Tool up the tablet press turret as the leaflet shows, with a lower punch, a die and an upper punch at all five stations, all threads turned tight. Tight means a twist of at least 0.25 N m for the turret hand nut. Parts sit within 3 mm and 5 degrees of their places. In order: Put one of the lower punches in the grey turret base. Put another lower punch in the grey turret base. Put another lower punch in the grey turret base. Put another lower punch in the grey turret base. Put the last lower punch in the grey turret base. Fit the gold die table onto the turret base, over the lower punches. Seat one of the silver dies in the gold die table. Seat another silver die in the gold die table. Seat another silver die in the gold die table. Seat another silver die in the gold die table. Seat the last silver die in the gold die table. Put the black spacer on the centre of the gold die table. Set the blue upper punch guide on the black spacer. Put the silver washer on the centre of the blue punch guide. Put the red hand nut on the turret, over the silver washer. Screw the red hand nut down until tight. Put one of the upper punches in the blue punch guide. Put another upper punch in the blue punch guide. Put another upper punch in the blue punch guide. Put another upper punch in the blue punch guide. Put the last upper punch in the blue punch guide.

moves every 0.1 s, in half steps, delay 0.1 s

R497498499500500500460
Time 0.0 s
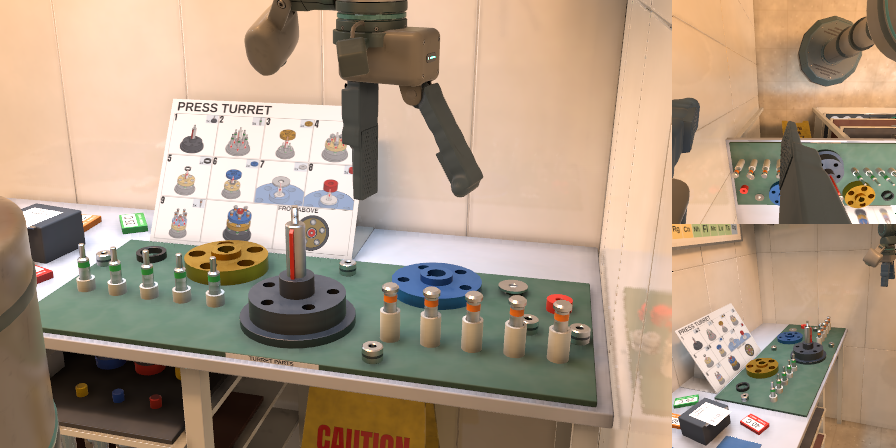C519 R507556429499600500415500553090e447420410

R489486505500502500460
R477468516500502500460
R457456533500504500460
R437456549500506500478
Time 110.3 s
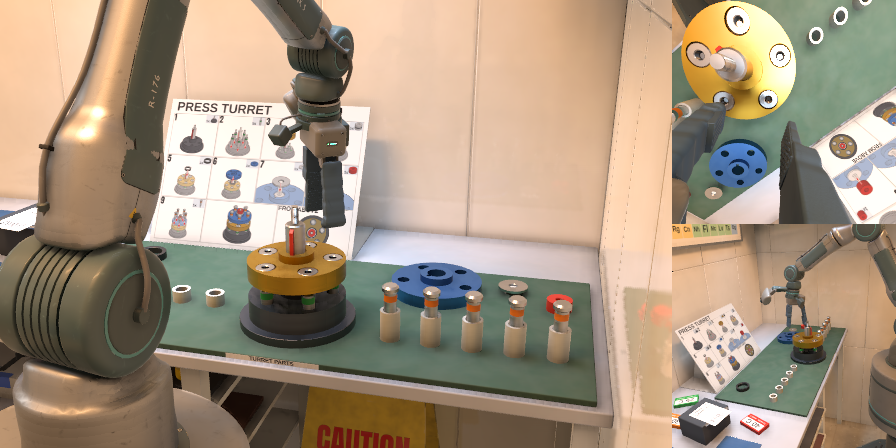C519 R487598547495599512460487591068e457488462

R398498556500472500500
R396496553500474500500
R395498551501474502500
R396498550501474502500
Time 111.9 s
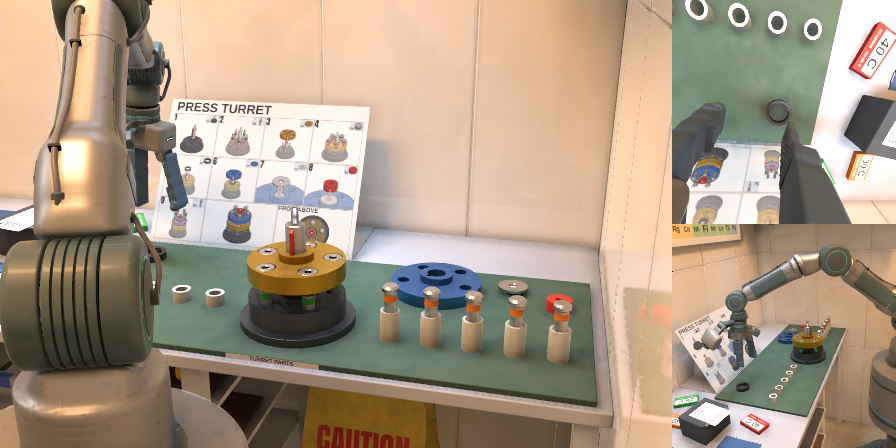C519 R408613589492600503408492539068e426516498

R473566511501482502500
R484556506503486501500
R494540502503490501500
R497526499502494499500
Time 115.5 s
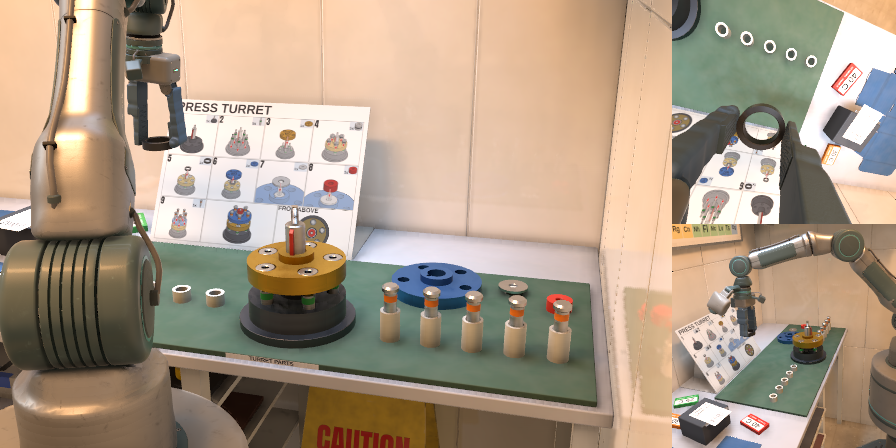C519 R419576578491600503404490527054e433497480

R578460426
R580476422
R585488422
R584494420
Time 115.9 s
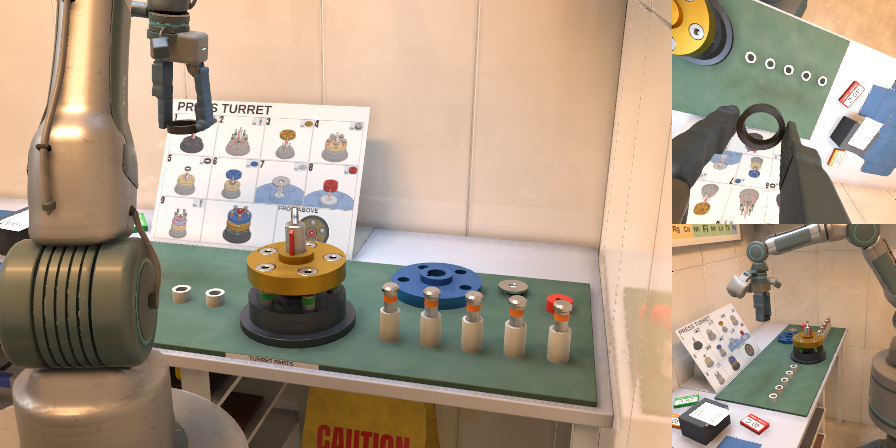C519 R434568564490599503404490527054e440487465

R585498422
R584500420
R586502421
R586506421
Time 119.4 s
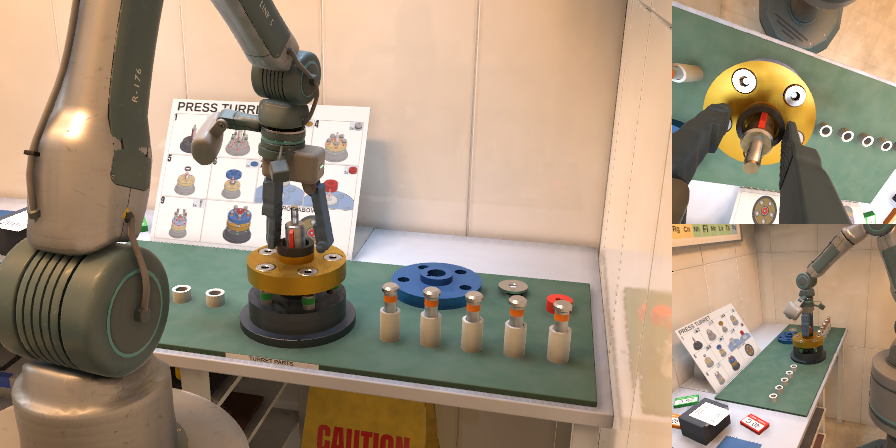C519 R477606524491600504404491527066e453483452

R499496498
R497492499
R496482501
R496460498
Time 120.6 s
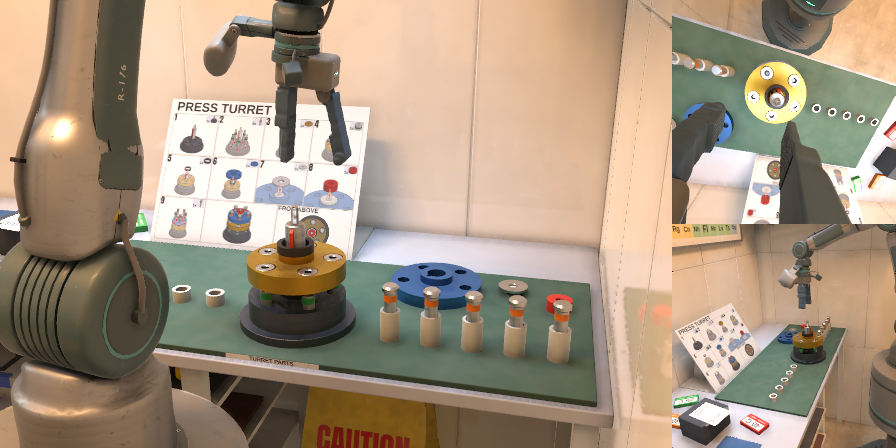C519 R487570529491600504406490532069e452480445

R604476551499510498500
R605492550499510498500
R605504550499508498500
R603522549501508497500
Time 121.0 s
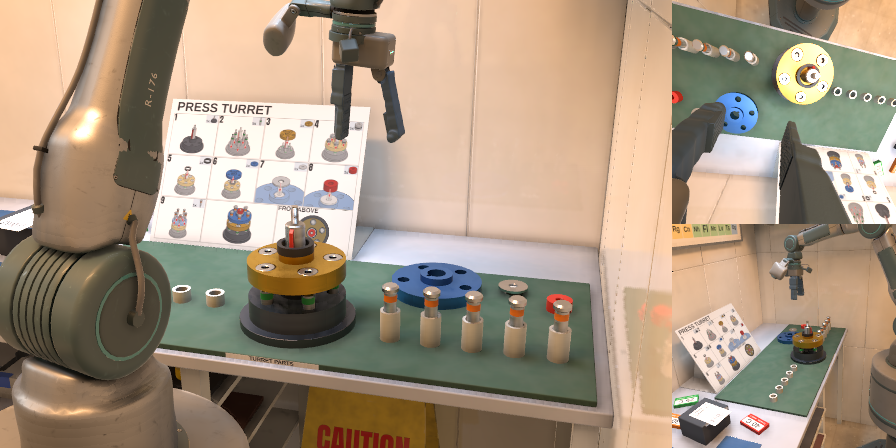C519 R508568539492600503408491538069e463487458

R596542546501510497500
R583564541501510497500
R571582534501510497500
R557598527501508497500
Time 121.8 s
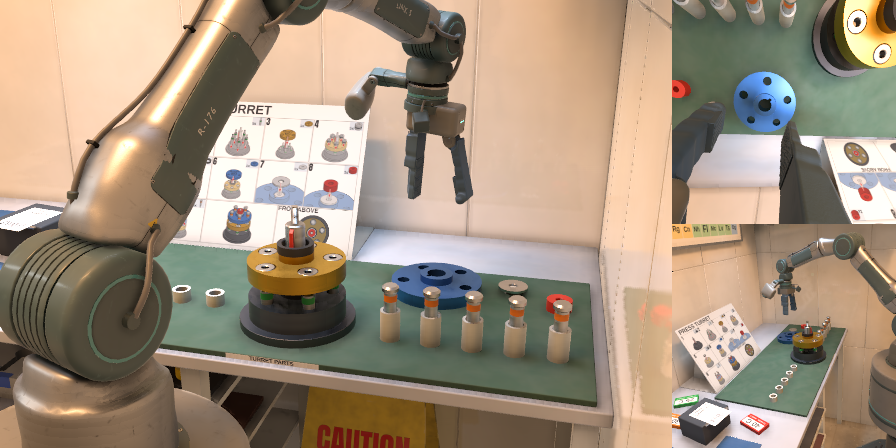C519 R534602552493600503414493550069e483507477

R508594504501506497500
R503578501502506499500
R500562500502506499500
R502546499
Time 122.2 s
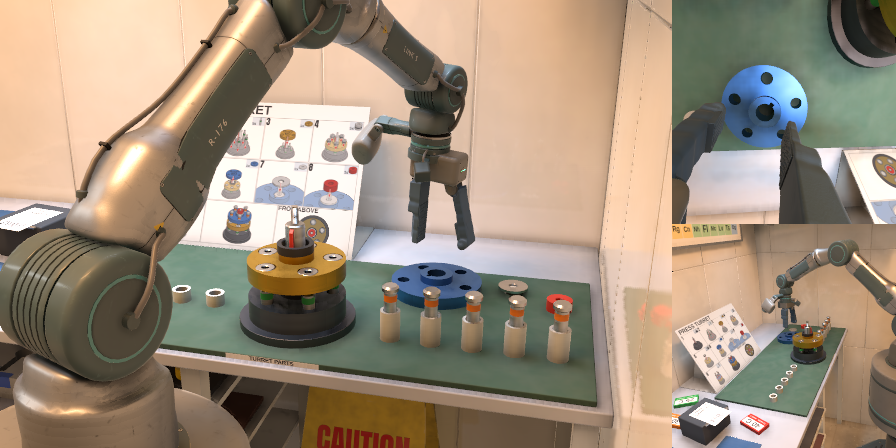C519 R535619552494600503416493554069e486513481

R500528500501502497500
R499514498
hold
hold
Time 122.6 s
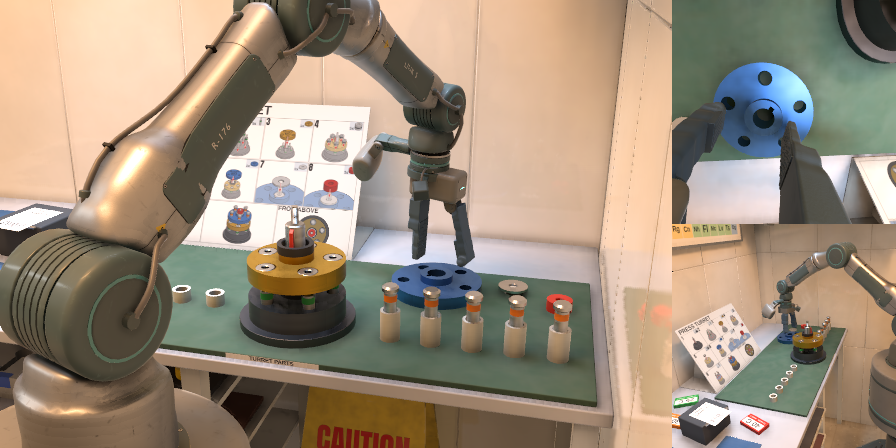C519 R535623552495600503416494555069e486515482

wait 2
R499500498
R496514498
R493528497501502502500
R494532499
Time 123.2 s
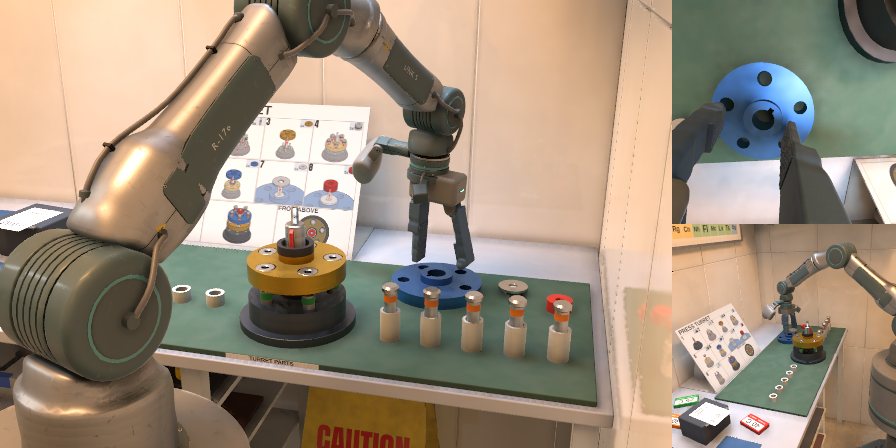C519 R534626552495600503417494555069e487516483

R499526498
R499520498
R499512498500500500490
R502504496
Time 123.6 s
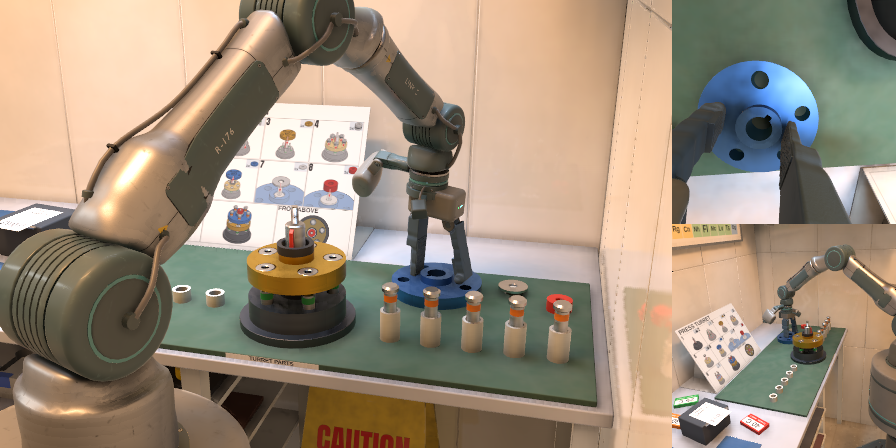C519 R534631552494600504417493555069e488518484

R504498495500500500460
R502498496502500499460
R499498498502500499490
R499498498500500500490
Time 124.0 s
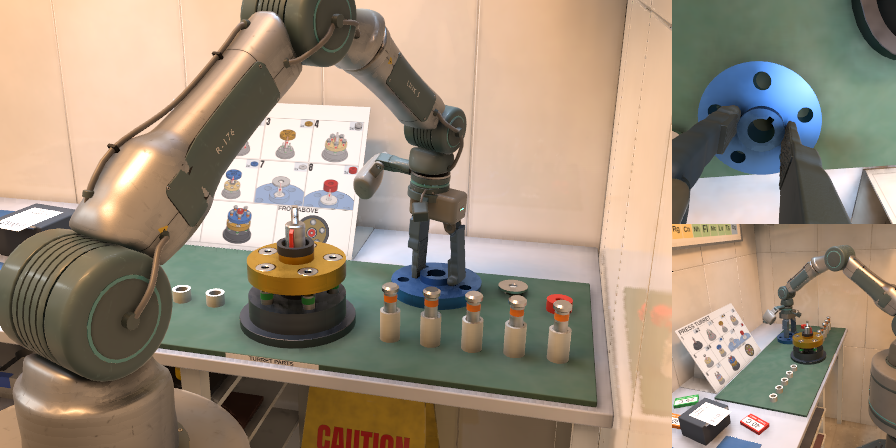C519 R535631552495600504417493555053e488517484

R499498498500500500490
hold
hold
hold
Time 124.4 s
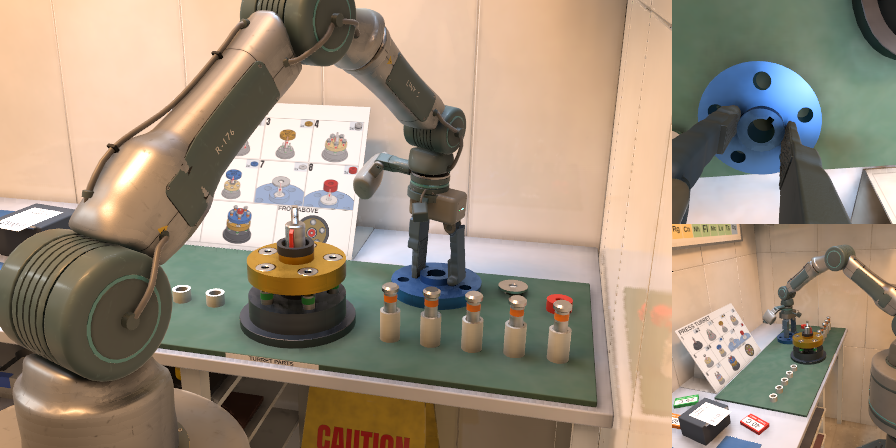C519 R535631552494600504417493555053e488517484

hold
R499490498
R499466498500498500500
R499436498500496500500
R499402498499490498500
R495382496499486498500
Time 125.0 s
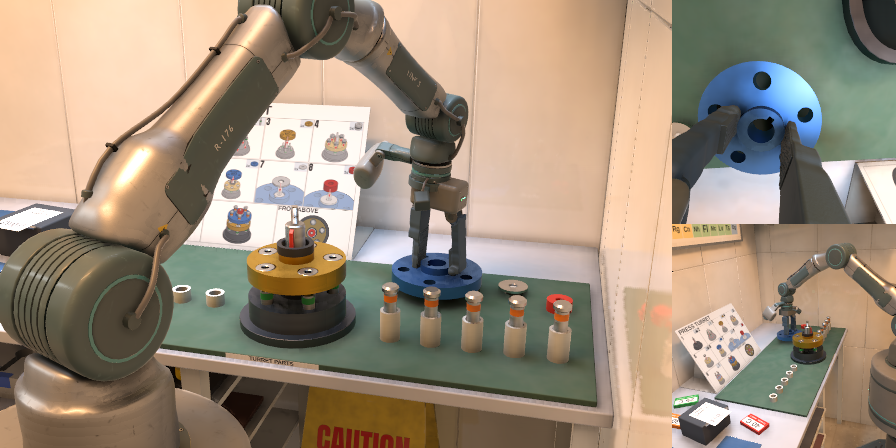C519 R535622551494600504415492553053e486513481

R492376496499484498500
R490376492501482497500
R486380490499482498500
R481380489499482498500
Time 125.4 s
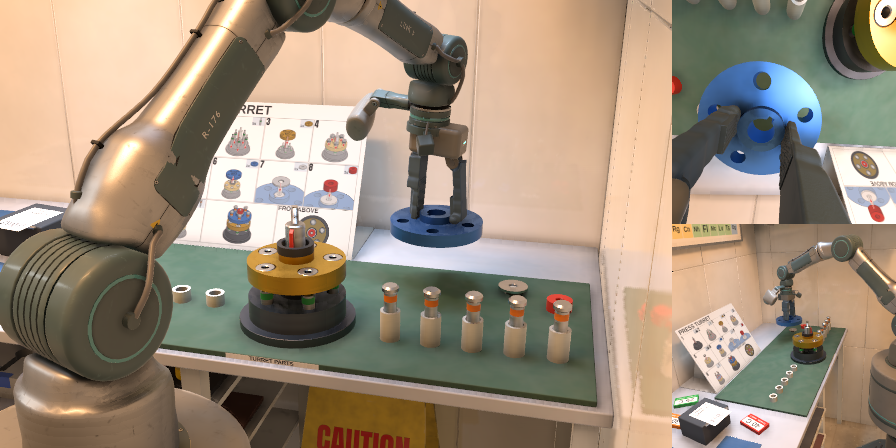C519 R533598550493600503410493542053e481505475

R477382487499482498500
R469386482499482498500
R460390476499482498500
R449396471499482498500
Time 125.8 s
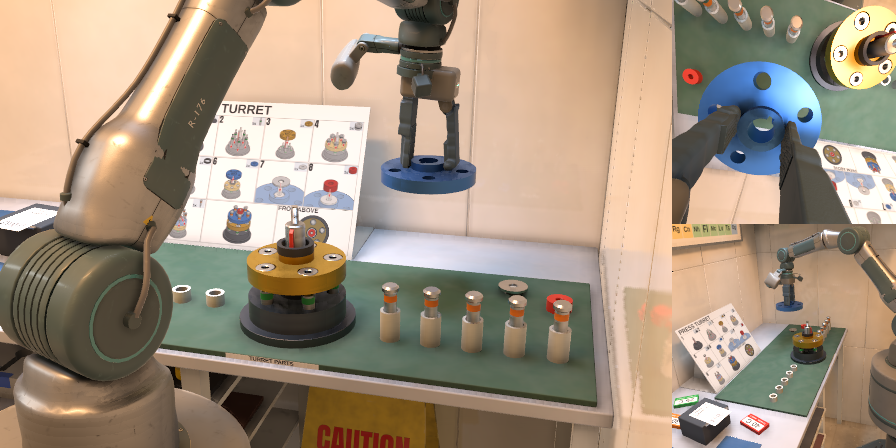C519 R527577547493600502405493530053e475498469

R435406464500482500500
R424422459502482499500
R413442452502482499500
R407462447499482498500
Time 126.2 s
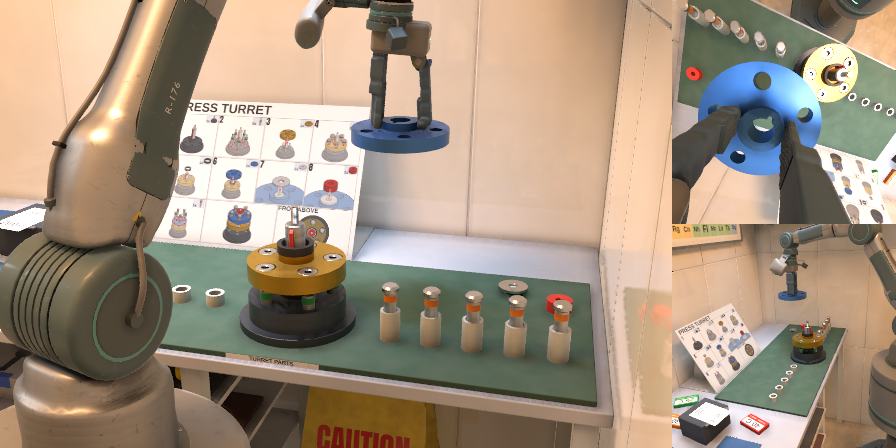C519 R513562540493600502402493518053e465488459

R403482445499482498500
R400498444499482498500
R400512444500482500500
R407526447498484501500
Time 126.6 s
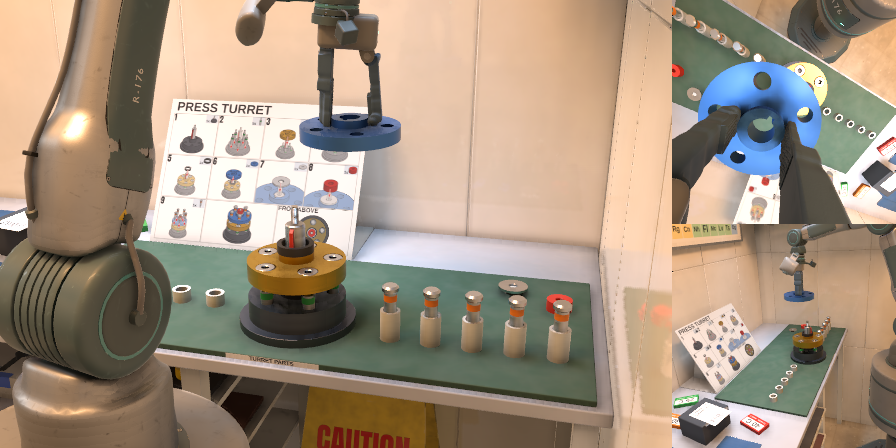C519 R493562529494600501400494505053e453480445

R417544452498484501500
R431560462499484498500
R453570473499484498500
R474572483500486500500
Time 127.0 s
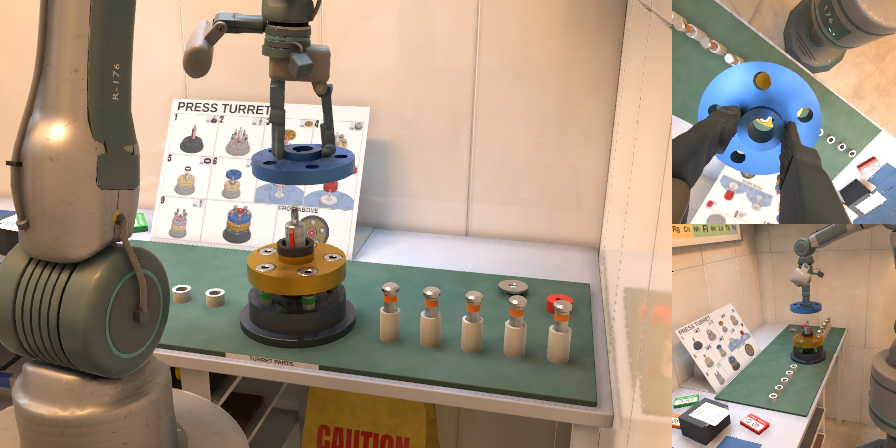C519 R479575521494600500400494494053e447478439

R490564492500490500500
R497550495
R501534497
R501520497
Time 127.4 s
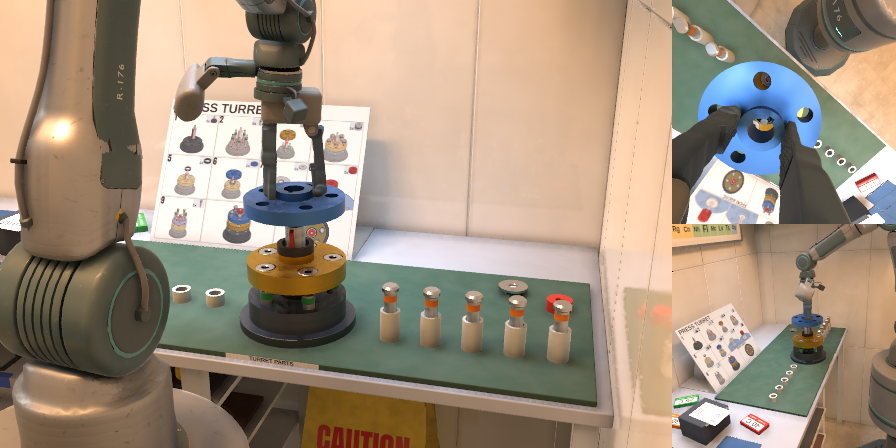C519 R477587521493600499401493489053e449479442

R501506497
hold
hold
hold
hold
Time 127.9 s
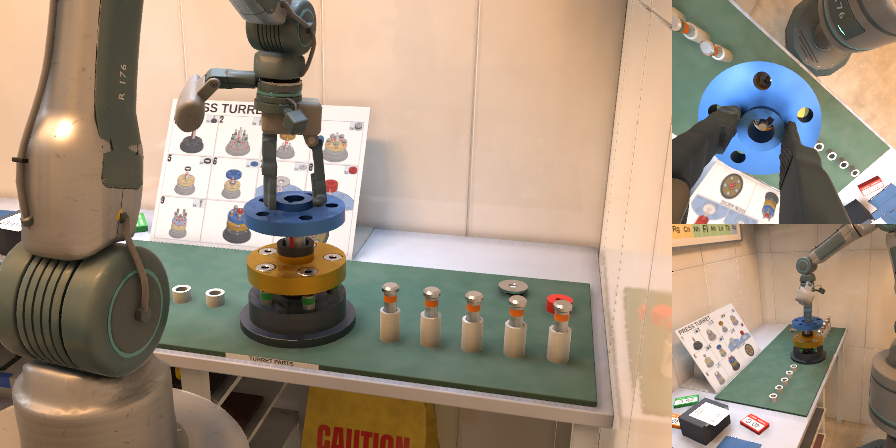C519 R477589520493600499401493489053e449479443

R502494499
R502498499502498499500
R501500497
R499502496
R501504497
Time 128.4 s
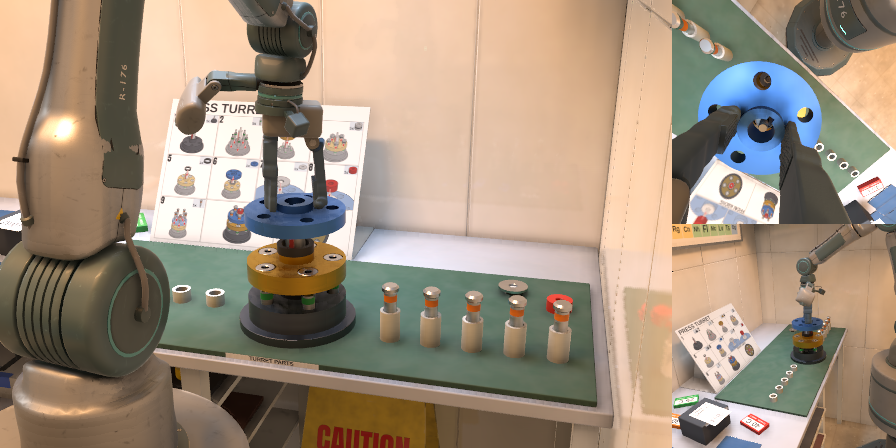C519 R477590520493600500401493489053e449479443

R500506500
R500504500
R499504498
R501504497
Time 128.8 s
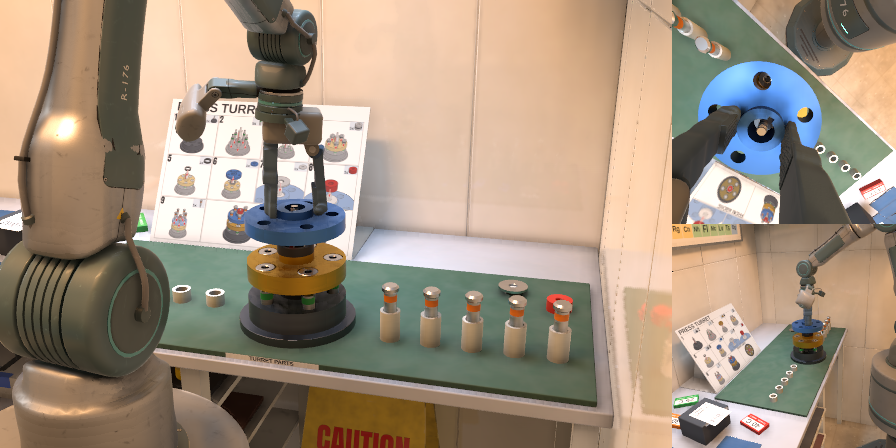C519 R477593521493600500401493489053e450480445

hold
hold
hold
R501496497
R499508498
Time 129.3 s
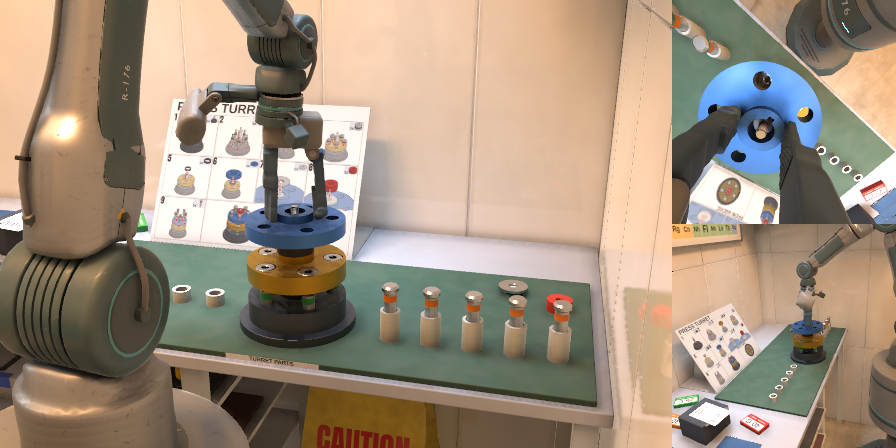C519 R477594521493600500401493489053e450480445

R499516498
R498516497
R499506496
R501498497
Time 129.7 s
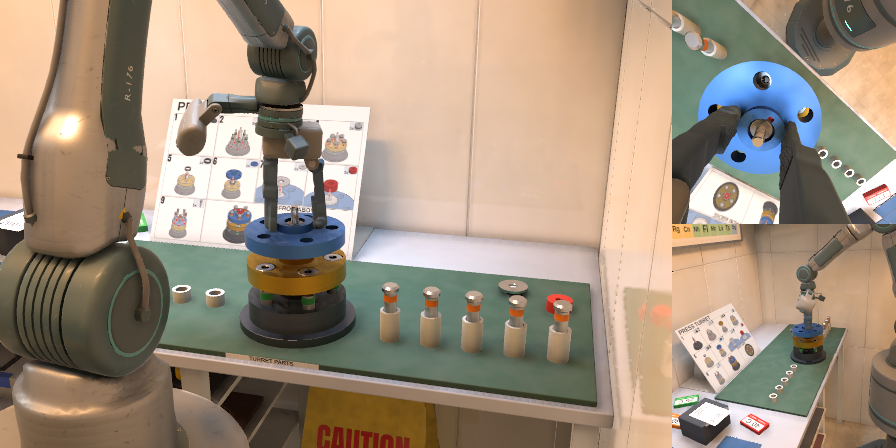C519 R477598520493600500401493489053e450481447

hold
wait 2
R499496498501500497512
hold
R496492498
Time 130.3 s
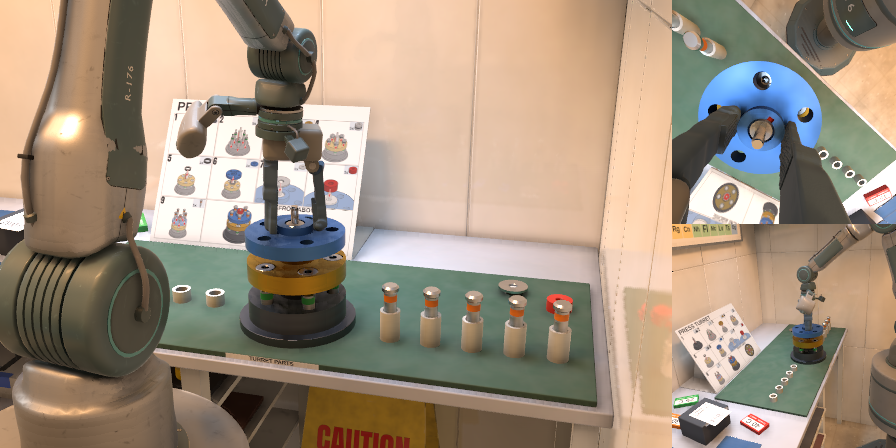C519 R477598520494600500401494489058e450480447

R496494498
R496484498
R498462497
R499436498
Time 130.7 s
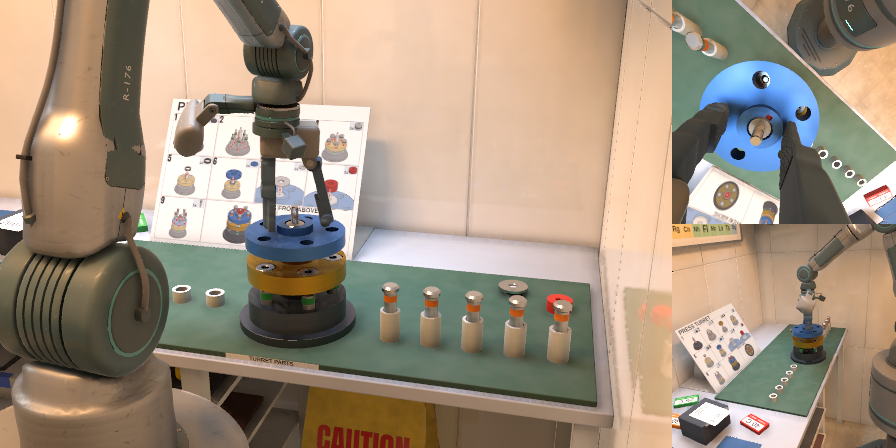C519 R476596520494600500401494489065e449480445

R502412499500502500500
R513400501500504500500
R534398508500508500500
R558412514500510500495
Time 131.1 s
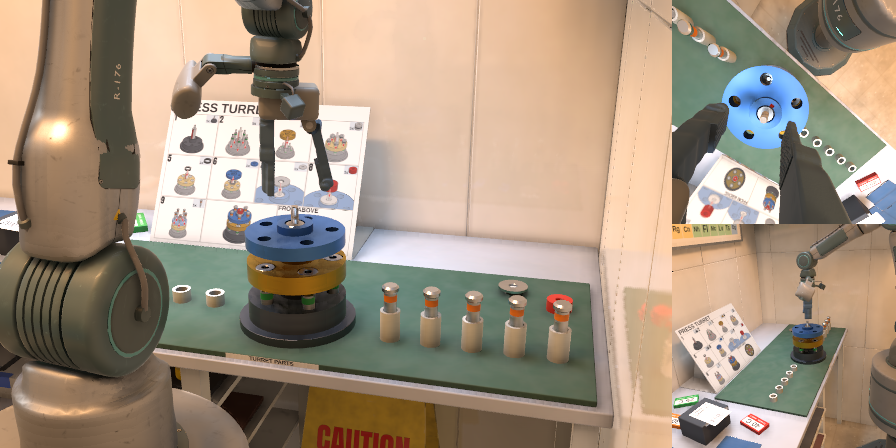C519 R478578521494600501401494490065e447478439

R580430523500510500500
R594450529499510498500
R603466532499512498500
R606478533499512498500
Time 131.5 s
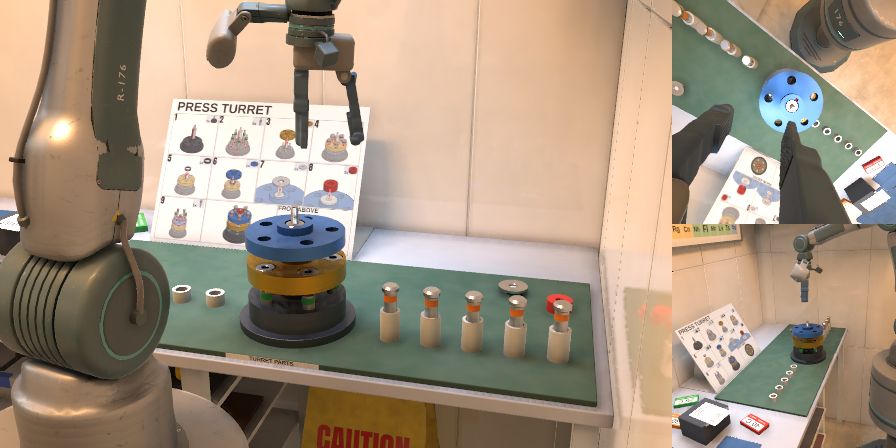C519 R494565526494600501400494498060e454481445

R610486532499510498500
R609494533499510498500
R609498533501510497500
R609500533501512497500
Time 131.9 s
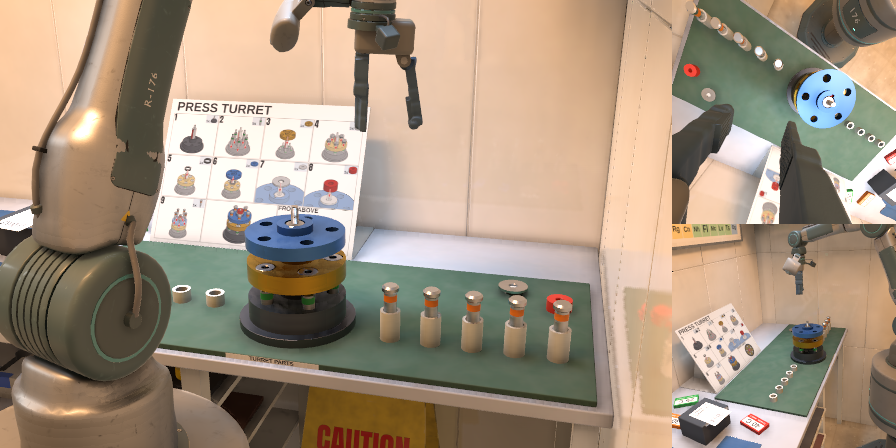C519 R516563533494600501400494505060e466487457

R608504531501512497500
R606514533501512497500
R603528532499510496500
R597544529499510496500
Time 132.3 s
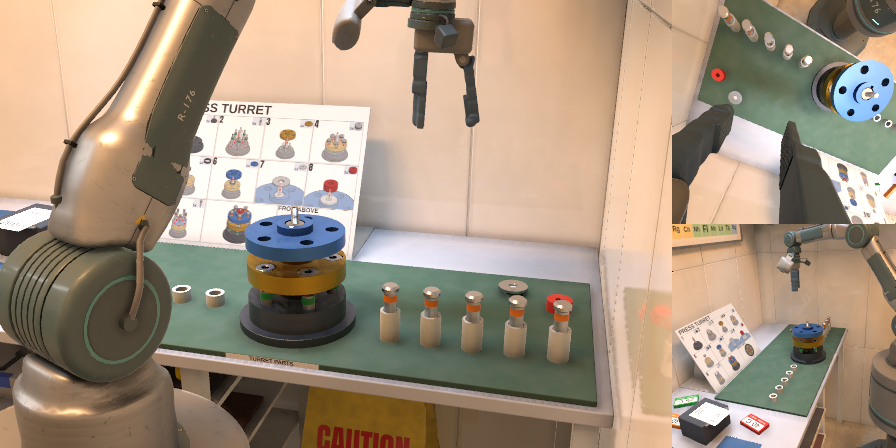C519 R538565539495600501401495513060e481499468

R587562526501510497500
R576576524501512497500
R562588521501512497500
R550596517501510497500
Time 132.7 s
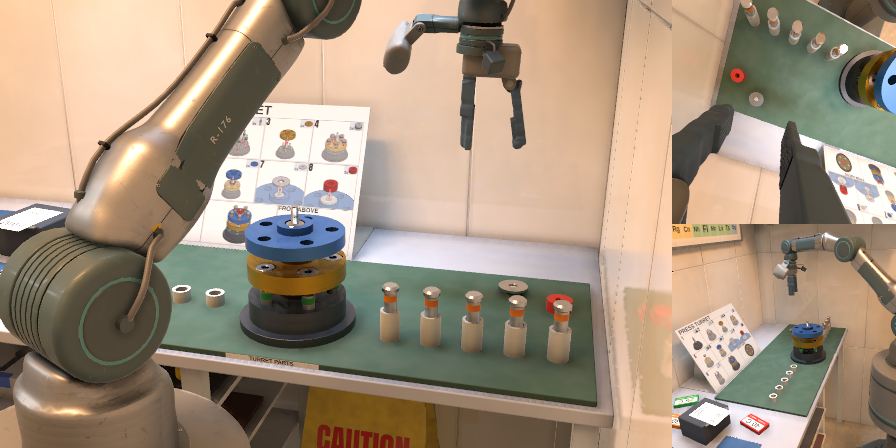C519 R556578544496600500402496521060e493514476

R539602515501510497500
R531606510501510497500
R522608507501510497500
R517604503501510497500
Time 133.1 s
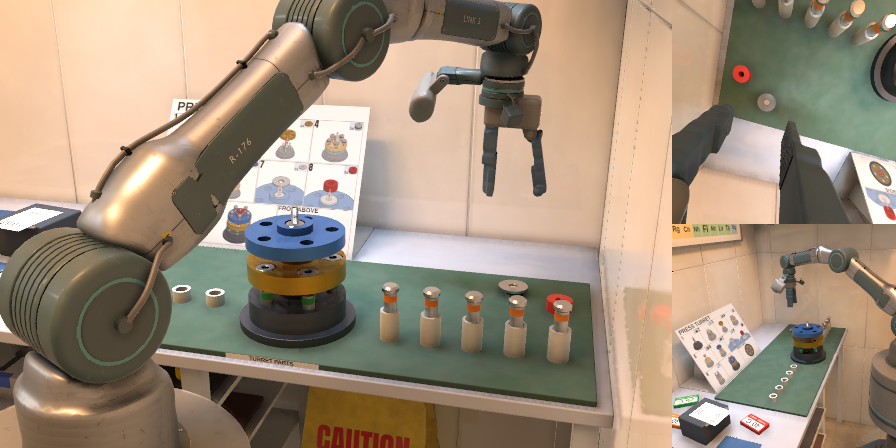C519 R564599547497600500404497528060e499524480

R509596503501510497500
R506586501502510499500
R501572502502508499500
R500554500
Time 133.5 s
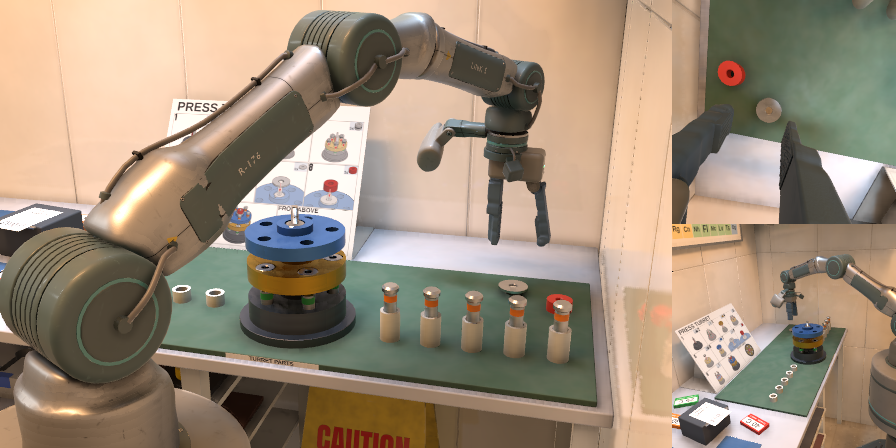C519 R566619548498600500406498535060e502531482

R498540501501502497500
R498524501501502497500
R497510499
hold
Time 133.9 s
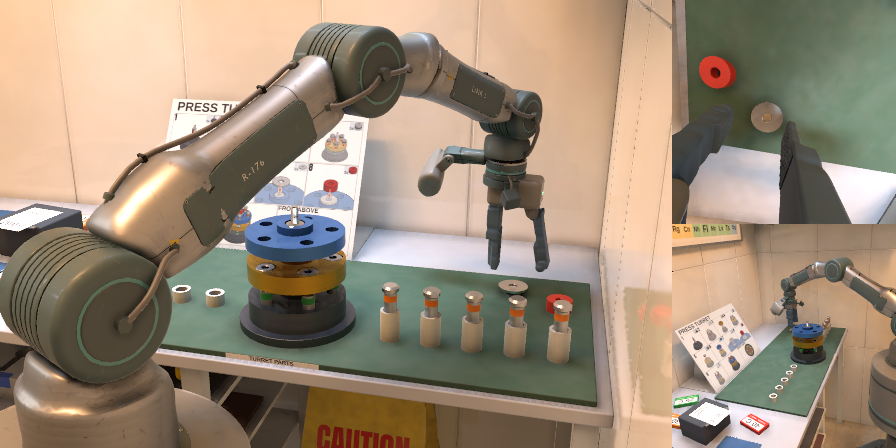C519 R566627548499600500407499536060e503533483

hold
hold
hold
R499504498
R498518497
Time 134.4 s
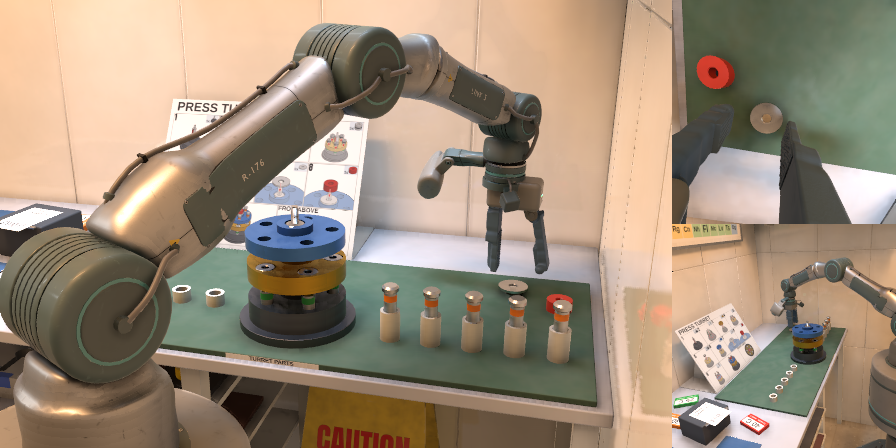C519 R567627548499600501407499536060e503533483

R499532496
R498534497500502500500
R499528498
R497520499
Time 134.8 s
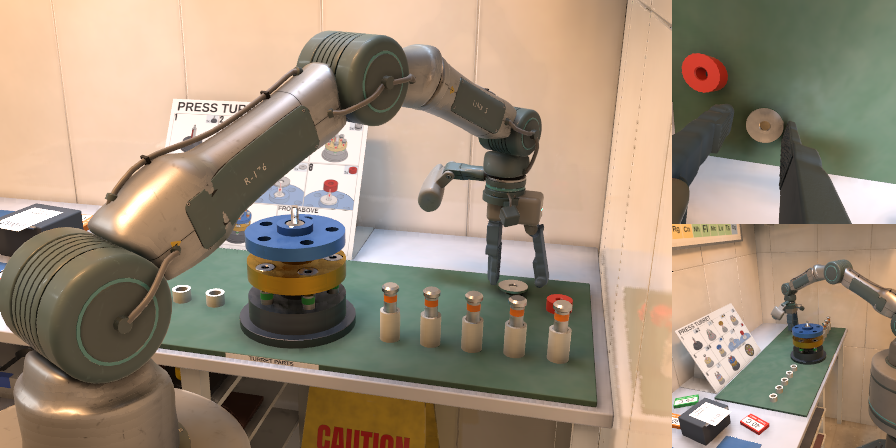C519 R567634547499600500407499537060e504535484

R497512499500500500492
R497504499
hold
hold
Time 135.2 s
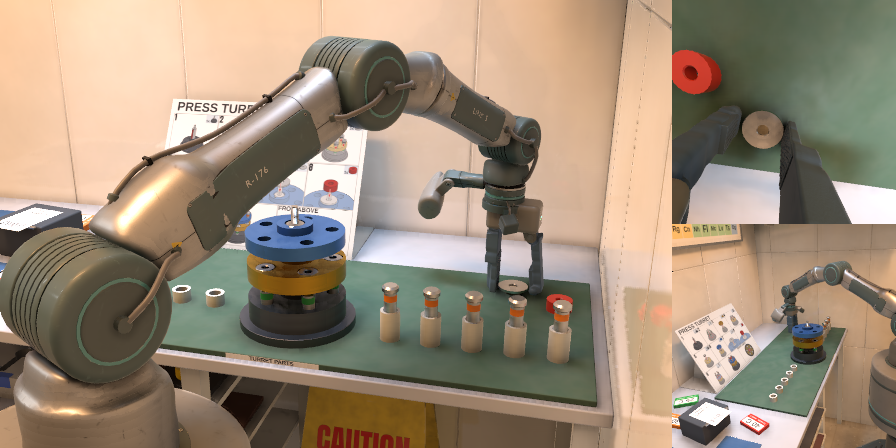C519 R567636547498600500407498537052e504536484

R499496498500500500488
hold
R497498499
hold
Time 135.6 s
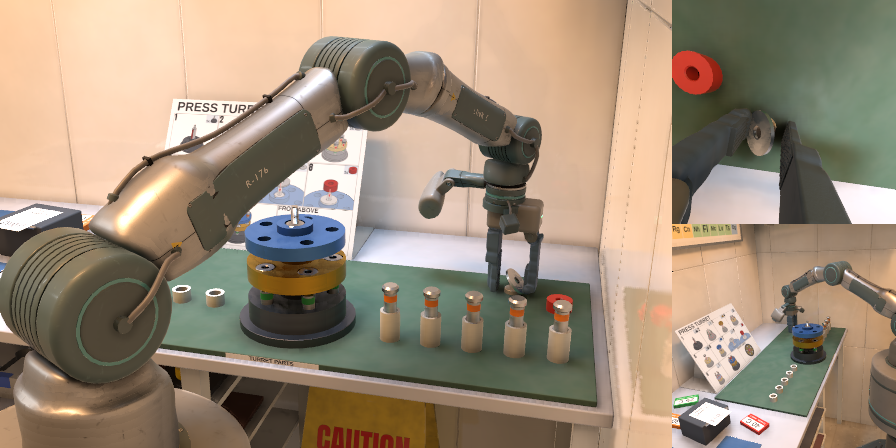C519 R567636547498600500407498537041e504537484

hold
hold
R497498499502500499520
R496496501
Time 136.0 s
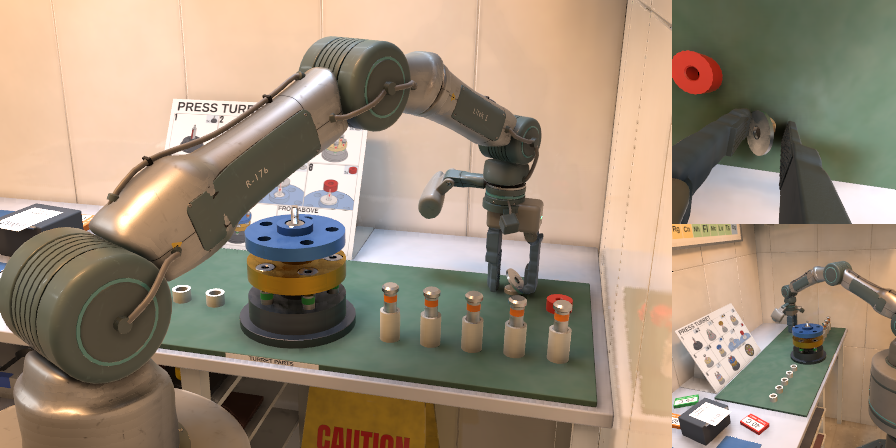C519 R567636547499600500407499537041e504536484

R493494500
R491492501
R494486499
R497468499501506502500
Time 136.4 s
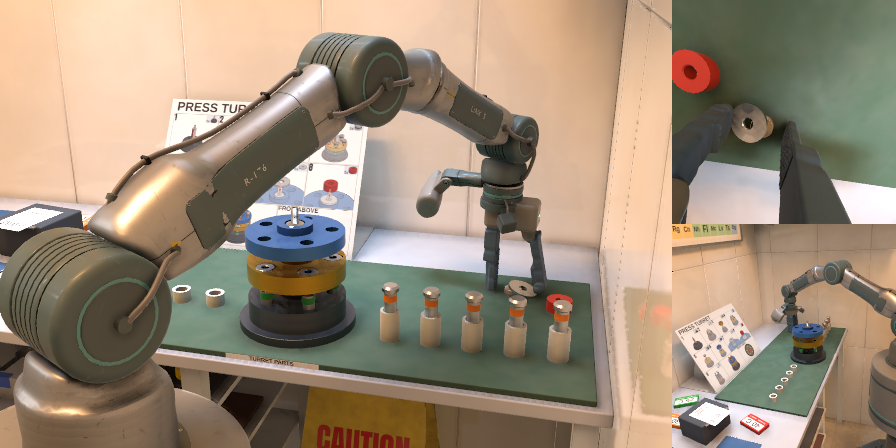C519 R566635548499600501407499537061e503535484

R497456499501512502500
R501456502500512500500
R501470502500508500500
R501486502
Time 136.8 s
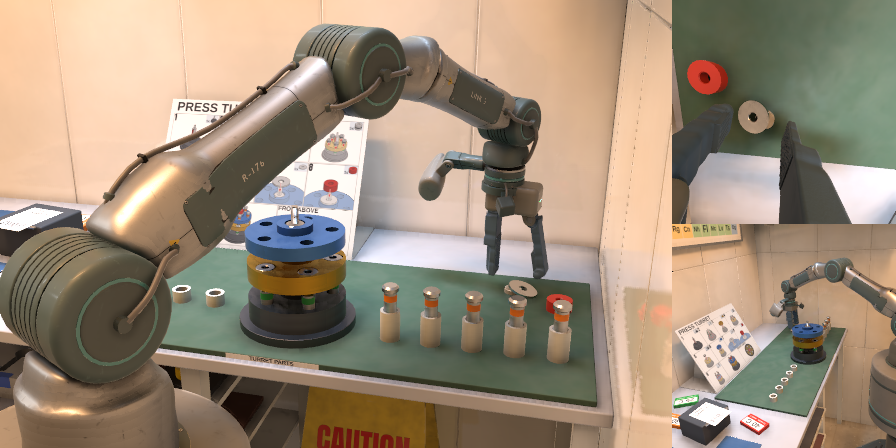C519 R566627548499600501410498544061e503533483

R500494500500502500500
R499496498
hold
hold
hold
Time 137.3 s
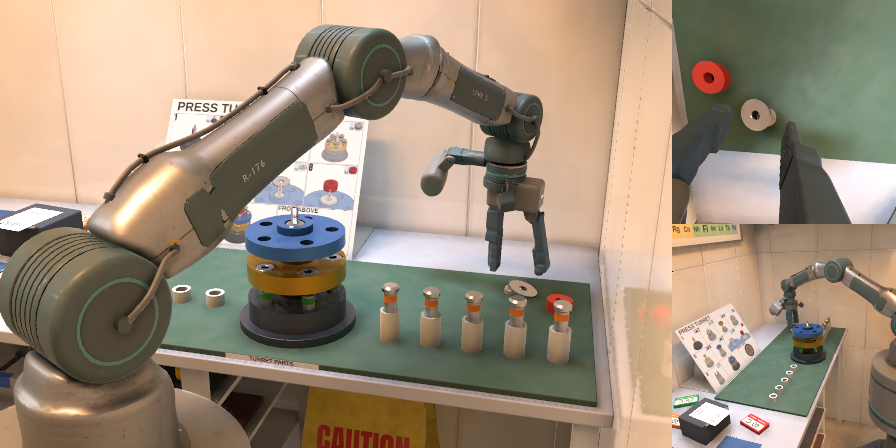C519 R567627548498600501411498545061e503533483

R499498498499494498500
R499498496499480498500
R502496492500468500500
R504496488500462500500
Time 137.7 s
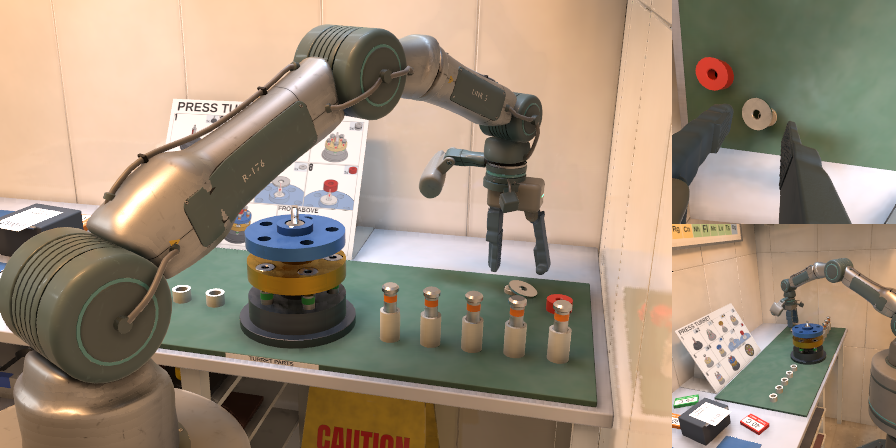C519 R567627548499600501406498534061e503533483

R504496488500462500500
R503498491498462501500
R503498491498462501500
R503498491500462500500
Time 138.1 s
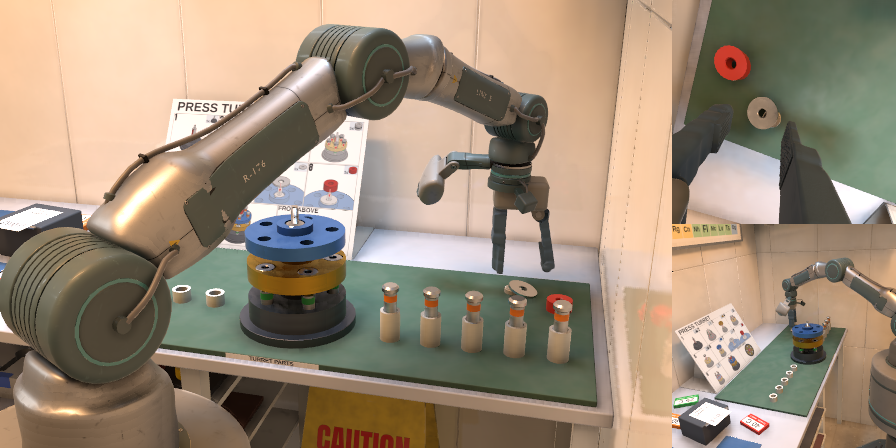C519 R568627546498600500400498507061e504533482

R502496489500464500500
R504496488500464500500
R504498488500462500500
R502498489500462500500
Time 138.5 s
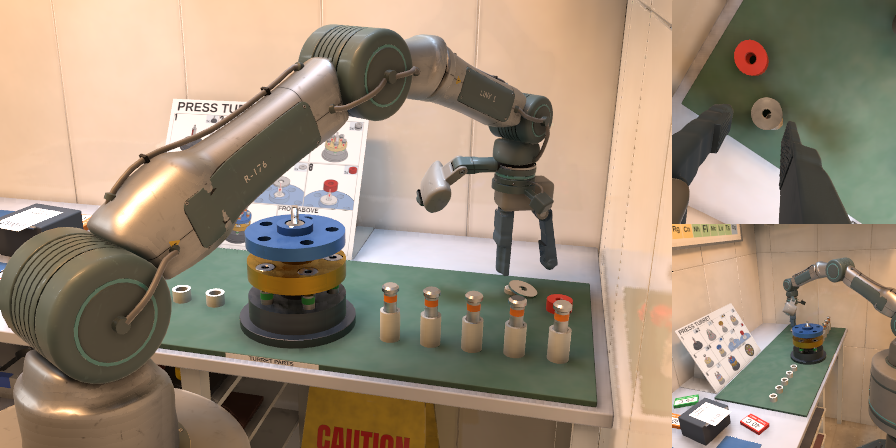C519 R569627544498600500402498480061e504533481

R502496489500462500500
R503496491500464500500
R505496489499464498500
R503496491499462498500
